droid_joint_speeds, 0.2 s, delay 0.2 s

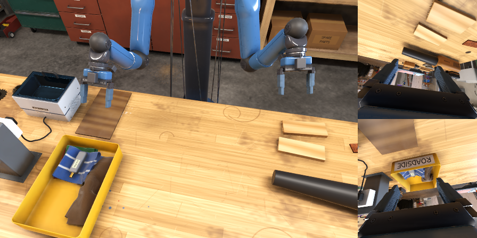R joints 14 19 126 5 -105 -5, 579 -321 1085, 64 -7 -77, 10 100 -1, 94. L joints 39 13 141 21 -111 -13, 461 423 1114, 70 12 -71, -17 98 0, 94. Torso joints 687. Camera 1181 131 1799, -61 -13 -78, -16 99 -4

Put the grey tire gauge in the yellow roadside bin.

done
